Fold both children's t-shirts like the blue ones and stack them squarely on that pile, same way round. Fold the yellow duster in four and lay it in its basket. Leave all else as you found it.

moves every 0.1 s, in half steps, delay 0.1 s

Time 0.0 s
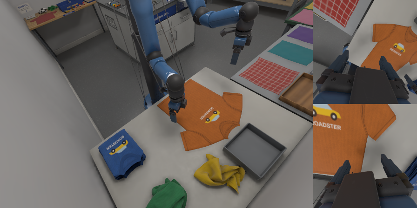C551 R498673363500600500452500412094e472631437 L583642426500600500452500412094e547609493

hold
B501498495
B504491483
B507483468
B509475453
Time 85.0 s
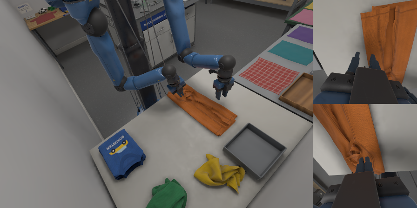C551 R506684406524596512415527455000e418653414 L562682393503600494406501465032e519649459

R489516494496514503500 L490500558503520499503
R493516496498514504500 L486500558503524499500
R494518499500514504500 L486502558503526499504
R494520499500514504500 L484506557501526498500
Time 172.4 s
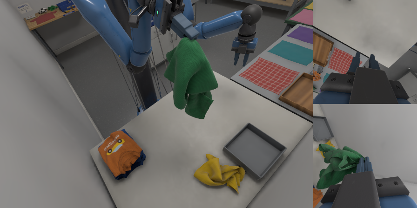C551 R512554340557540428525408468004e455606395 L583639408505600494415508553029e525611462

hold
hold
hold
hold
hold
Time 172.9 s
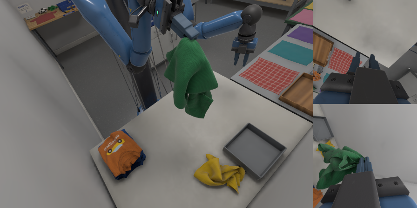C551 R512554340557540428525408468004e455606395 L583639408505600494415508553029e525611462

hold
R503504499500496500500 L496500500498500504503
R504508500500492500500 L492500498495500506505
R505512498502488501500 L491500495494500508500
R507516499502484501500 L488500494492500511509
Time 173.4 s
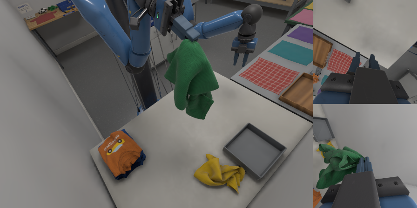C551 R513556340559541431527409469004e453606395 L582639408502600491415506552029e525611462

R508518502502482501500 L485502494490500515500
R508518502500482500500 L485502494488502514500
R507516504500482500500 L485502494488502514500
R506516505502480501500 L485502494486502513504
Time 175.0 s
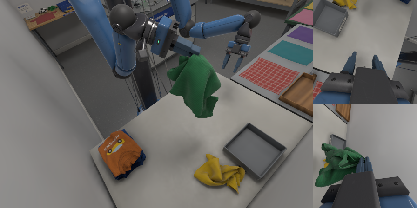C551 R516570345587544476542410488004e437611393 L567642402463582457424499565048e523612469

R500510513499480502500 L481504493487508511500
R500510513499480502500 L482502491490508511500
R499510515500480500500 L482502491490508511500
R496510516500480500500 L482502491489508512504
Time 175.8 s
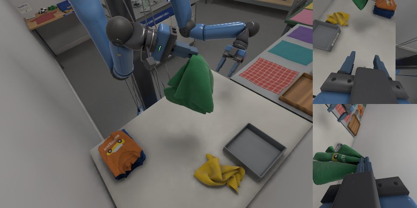C551 R516574352589545502545411502004e435611392 L559643398444566450432498574056e524612469

R493508521501480503500 L480504490489508512500
R493508521499480502500 L480502490490508511500
R492508523500482500500 L480502490490508511500
R492508525500482500500 L480504490491508513504
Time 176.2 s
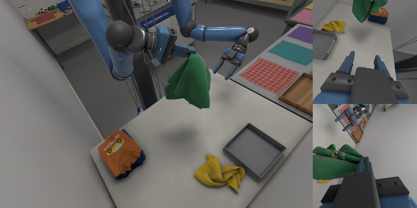C551 R514576357588546516545411508004e435611391 L555644396435557449437498578060e525612468

R491506527499480502500 L479504489491508513500
R491506527499480502500 L479502489490508511503
R492506528500480500500 L480502490490508511500
R491506529500480500500 L481502488490506511500
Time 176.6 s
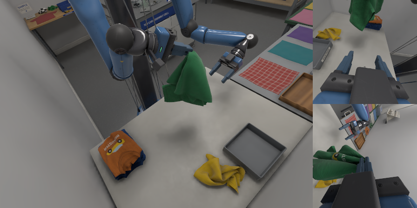C551 R512578363584546528544411515004e435611391 L550645394427546450443498582067e526611467

R490506528499482502500 L481502488490506511500
R489504526499484502500 L482504491490508511500
R492504520502486501500 L486502493494506508500
R494502515502490501500 L489500494495504504503
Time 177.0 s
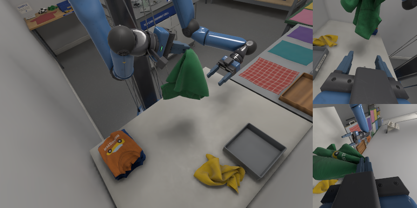C551 R510579369579547539542412521004e435611391 L546646391421536451447500585067e527611465

hold
L498500499499500502500
hold
hold
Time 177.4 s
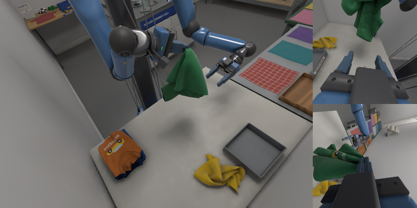C551 R510579371578547542542412522004e435611391 L545646391420534451448500585070e528610464

hold
hold
hold
hold
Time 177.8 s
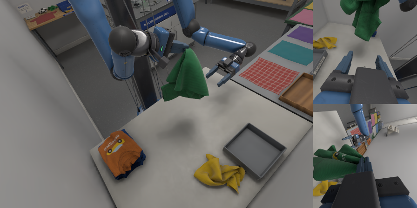C551 R510579370578547542542412522004e435611391 L545646391420534451448500585070e528610464

hold
hold
hold
hold
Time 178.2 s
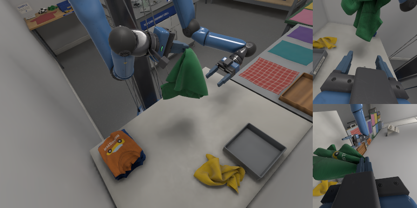C551 R510579370578547542542412522004e435611391 L545646391420534451448500585070e528610464

hold
hold
hold
hold
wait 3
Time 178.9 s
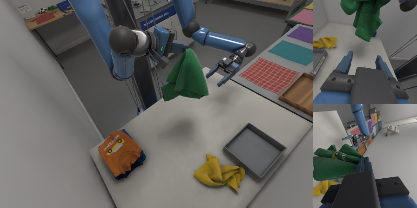C551 R510579370578547542542412522004e435611391 L545646391420534451448500585070e528610464

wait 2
L495498504501494498500
L491498509504488497497
L485496512504482497500
L481496515504476497500
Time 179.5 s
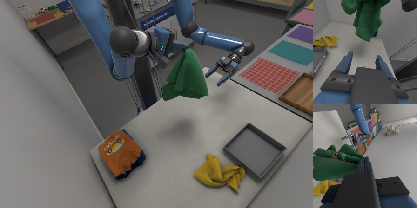C551 R510580370578547542542412522004e435611391 L544646392422536448444499583070e525612467

L479496514505472496500
L477494513505472496497
L476494512506472497500
L475494509506470497500
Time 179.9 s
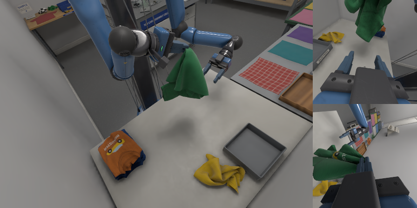C551 R510579371578547542542412522004e435611391 L540645395435540435429499570064e511614476

L476494508505470496500
L477494506505472496497
L478494504505470496500
L478494502505470496500
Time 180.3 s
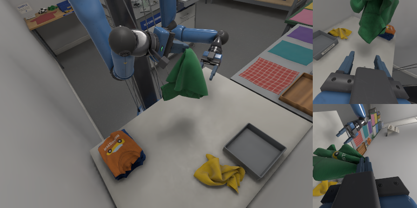C551 R510579370578547542542412522004e435611391 L535643397453545424415499552061e496614486

L478496500506470497500
L479494498506470497497
L479494496504470497500
L479494493503470499500
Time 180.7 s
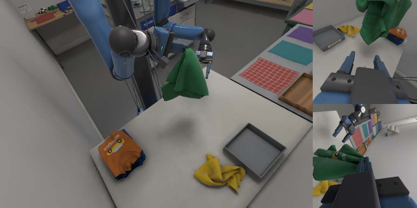C551 R510579370578547542542412522004e435611391 L530642397473550418405500531058e485611498

L477492492503470499500
L476492490503470499500
L474494489502470501500
L475494487502470501496
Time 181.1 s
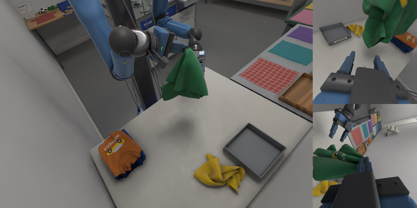C551 R510579370578547542542412522004e435611391 L525641395493553415400500508058e484607511

R502500501 L478494486500474500500
L482496482500478500500
L488502476500486500500
L493506469
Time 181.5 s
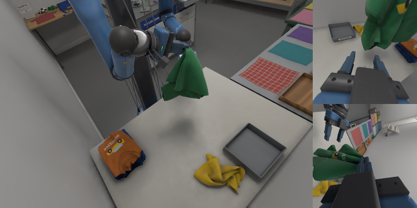C551 R510579371578547542542412522004e435611391 L519640392510553416401500488054e496606519

L502514462
L509520457
L512522455
L514520456
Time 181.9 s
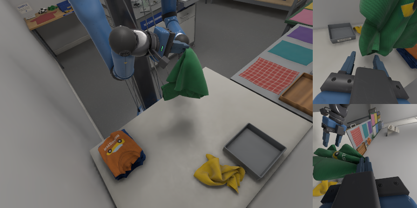C551 R510580371578547542542412522004e435611391 L519643384512553416401500486054e500609512

L514518464
L511514474
L505506487
hold
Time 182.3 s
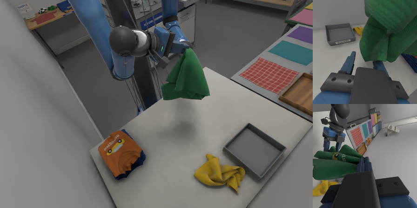C551 R510580370578547542542412522004e435611391 L522647375512553416401500486054e501612503

L499500502
hold
hold
hold
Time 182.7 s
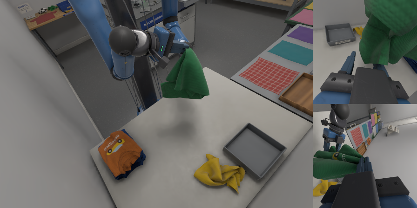C551 R510580371578547542542412522004e435611391 L522647375512553416401500486054e501612503

hold
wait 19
L502502496500500500488
L501504494500500500475
L501502494
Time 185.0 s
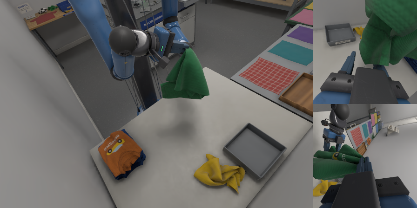C551 R510579371578547542542412522004e435611391 L522647374512553416401500486054e501612502

L500502496500500500460
L500504496
hold
hold
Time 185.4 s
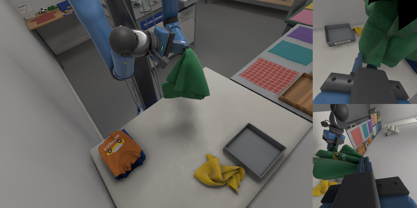C551 R510580371578547542542412522004e435611391 L522648373512553416401500486014e501612501

L500498500500500500493
L500500500500500500493
hold
hold
hold
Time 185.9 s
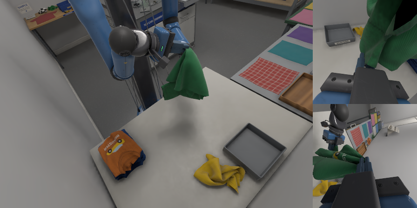C551 R510580371578547542542412522004e435611391 L522648373512553416401500486007e501612501

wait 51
R495500497 L509492505500502500500
R490500493 L517482511500504500500
R487502491498502499500 L525474517500506500500
R484504487498504499500 L531468523498508499500
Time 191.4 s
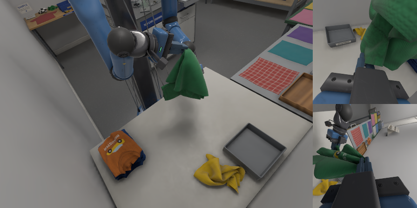C551 R509580369578547542542412522004e434611391 L525646375510553416401500488007e500612501

R482506486500504500500 L534462527498508499500
R481506485500504500500 L534458525497508501500
R481508485 L532456521497508501500
R482510486500504500500 L529456517498510499500
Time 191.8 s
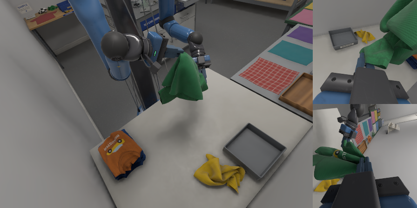C551 R505581366579547539542412521004e432611392 L532637380505552414400499494007e495612502

R485512485 L527454514498510499500
R484512487500504500500 L523452512498508499500
R486512488500504500500 L516452508498508499500
R486514488500504500500 L512452504498510499500
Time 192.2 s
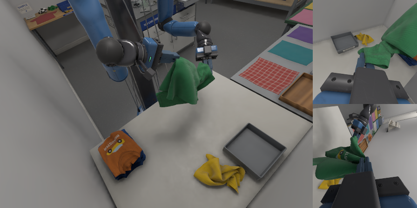C551 R501584363580547537543412520004e430612393 L538627383499550414400500502007e492612498

R487516491499504502500 L510450503497510501500
R487516491499506502500 L508448502497508501500
R488518489499506502500 L507446499500508500500
R489522490499506502500 L507446499500510500500
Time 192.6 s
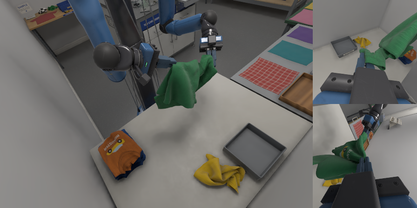C551 R498588361581548533544412518004e428613396 L540615383493549413400500509007e495614492

R489524492499506502500 L507444499497510501500
R489524492499506502500 L507444499497510501500
R492524494499506502500 L505444498497508501500
R494524495 L504448497498508499500
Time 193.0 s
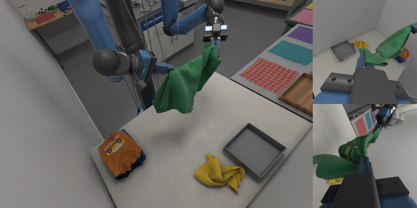C551 R496593359582549529546413517004e425614400 L542603383486548413401500516007e501615485

R494518495499504502500 L503458499498506499500
R495512497 L503472499500504500500
R497508501 L501484498
L498494499499502502500
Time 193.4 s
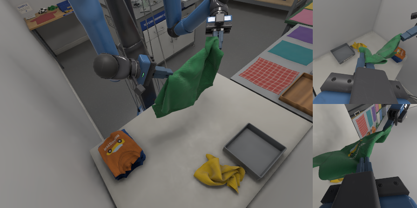C551 R494597358582550527547413516004e424614403 L542595383483548414402500520007e506615479

hold
R500498500
hold
hold
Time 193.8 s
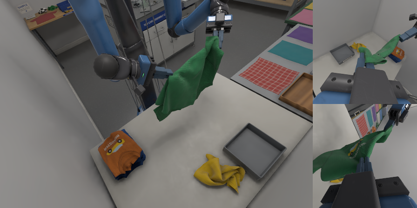C551 R495597358582550527547413516004e424614403 L542594383482547414402500521007e507615478

hold
hold
R500500500500500500518
hold
